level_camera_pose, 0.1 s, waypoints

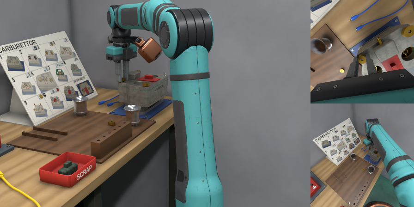R -123 417 1658, 0 100 0, 71 0 70, 22. Camera 539, 0 30 95, 100 0 0
R469604665500600500571500570022

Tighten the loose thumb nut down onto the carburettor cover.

R469604665500600500572500569038
